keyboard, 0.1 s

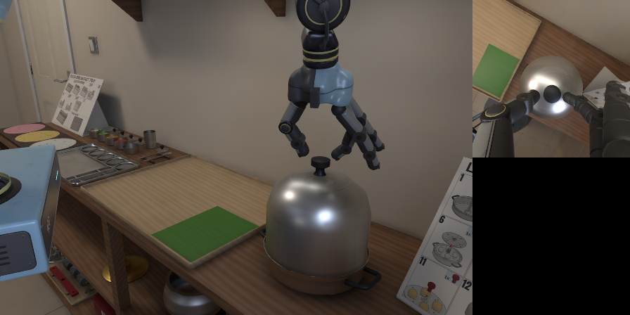R 163 231 697, 11 97 24, 93 -2 -36, 43, tips 0 -34 176, 30 107 171, 0 32 178, -30 102 173. Camera 1328, 0 34 94, 100 1 0

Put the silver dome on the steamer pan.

> a9 r12 s8 z22 thumb 0 -3 0 index 0 3 -2 middle 0 3 0 ring 0 4 -4
